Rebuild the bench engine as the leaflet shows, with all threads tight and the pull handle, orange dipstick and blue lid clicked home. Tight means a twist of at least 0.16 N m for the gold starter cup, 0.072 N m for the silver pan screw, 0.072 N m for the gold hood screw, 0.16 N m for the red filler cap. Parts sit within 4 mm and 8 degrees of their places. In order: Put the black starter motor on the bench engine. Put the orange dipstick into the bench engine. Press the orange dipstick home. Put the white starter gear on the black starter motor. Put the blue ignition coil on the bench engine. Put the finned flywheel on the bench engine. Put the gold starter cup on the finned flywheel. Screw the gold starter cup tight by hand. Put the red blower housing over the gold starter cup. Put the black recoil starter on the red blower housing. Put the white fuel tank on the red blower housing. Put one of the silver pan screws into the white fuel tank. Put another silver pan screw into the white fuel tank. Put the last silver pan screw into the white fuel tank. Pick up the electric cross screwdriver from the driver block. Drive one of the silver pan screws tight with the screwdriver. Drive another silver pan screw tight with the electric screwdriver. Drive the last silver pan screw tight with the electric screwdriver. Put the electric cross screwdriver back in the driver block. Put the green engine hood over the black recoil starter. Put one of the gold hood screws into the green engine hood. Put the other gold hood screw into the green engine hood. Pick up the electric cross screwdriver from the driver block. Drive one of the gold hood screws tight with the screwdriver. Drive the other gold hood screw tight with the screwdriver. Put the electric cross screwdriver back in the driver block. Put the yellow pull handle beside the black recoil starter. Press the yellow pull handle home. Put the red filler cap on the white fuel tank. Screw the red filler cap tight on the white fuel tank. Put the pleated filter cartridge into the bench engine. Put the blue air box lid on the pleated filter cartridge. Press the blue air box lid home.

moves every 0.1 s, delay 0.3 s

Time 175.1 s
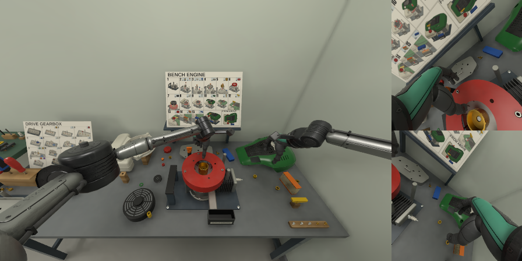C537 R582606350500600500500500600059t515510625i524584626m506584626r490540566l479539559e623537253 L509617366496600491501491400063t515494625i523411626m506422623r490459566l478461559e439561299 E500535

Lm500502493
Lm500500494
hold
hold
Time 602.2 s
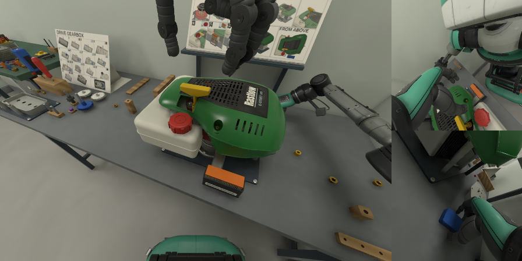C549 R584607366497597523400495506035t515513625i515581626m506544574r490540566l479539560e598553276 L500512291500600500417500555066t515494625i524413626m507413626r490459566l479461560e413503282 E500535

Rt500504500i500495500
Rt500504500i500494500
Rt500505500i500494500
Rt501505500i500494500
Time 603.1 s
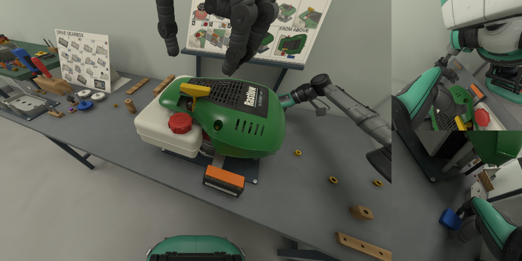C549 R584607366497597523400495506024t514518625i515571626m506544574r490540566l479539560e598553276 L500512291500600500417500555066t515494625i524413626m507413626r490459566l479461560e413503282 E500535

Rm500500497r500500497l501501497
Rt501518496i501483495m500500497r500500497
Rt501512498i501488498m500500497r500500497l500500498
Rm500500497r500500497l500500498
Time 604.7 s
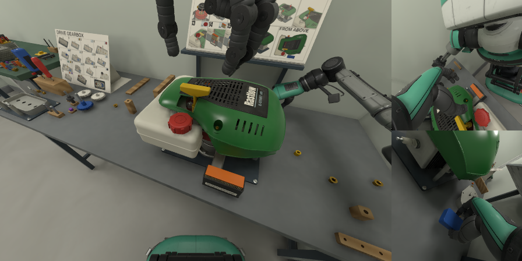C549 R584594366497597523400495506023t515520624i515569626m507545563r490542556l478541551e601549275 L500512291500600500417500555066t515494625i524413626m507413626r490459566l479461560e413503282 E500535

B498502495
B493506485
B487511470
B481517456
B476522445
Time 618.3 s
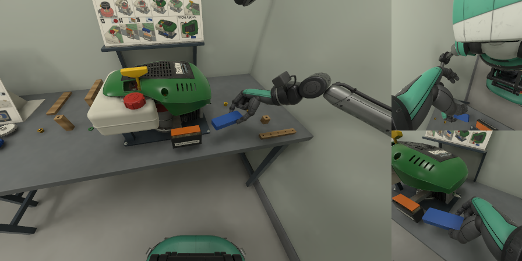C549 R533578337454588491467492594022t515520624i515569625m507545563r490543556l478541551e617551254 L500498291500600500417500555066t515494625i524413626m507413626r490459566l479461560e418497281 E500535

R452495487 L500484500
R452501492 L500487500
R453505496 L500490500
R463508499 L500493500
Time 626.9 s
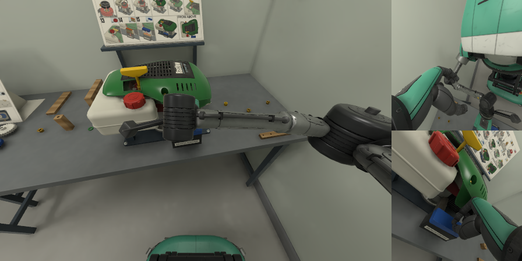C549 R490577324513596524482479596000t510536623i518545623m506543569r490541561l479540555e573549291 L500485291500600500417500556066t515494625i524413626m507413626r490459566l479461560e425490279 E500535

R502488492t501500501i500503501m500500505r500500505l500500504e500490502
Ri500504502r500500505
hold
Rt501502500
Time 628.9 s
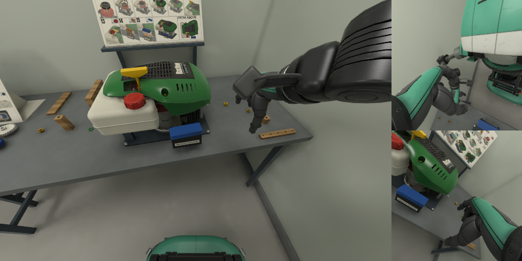C549 R530555313502599517482484597056t515499625i515596626m506543574r490540566l478539560e616534260 L500485291500600500417500556066t515494625i524413626m507413626r490459566l479461560e425490279 E500535

hold
R500500500
hold
hold
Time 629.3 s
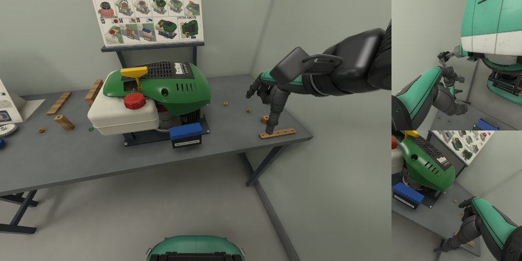C549 R538552313497599514482486597071t515488623i515606624m506543574r490540566l478539560e620533252 L500485291500600500417500556066t515494625i524413626m507413626r490459566l479461560e425490279 E500535

hold
hold
hold
hold
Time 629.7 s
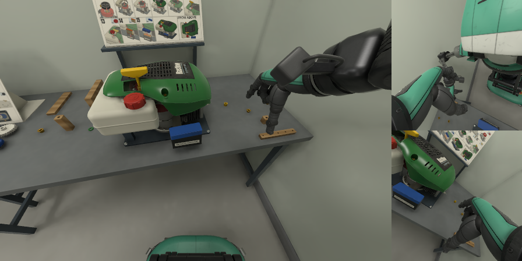C549 R538552313497599514481486597072t515488623i515606624m506543574r490540566l478539560e620533252 L500485291500600500417500556066t515494625i524413626m507413626r490459566l479461560e425490279 E500535

hold
hold
hold
hold
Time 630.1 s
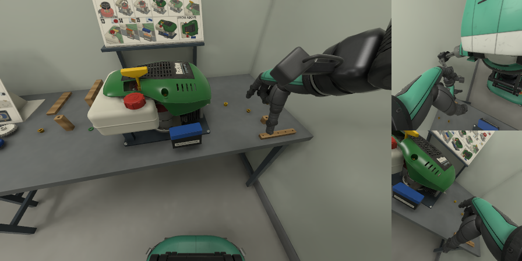C549 R538552313497599514482486597072t515488623i515606624m506544574r490540566l478539560e620533252 L500485291500600500417500556066t515494625i524413626m507413626r490459566l479461560e425490279 E500535

hold
hold
hold
hold
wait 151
done
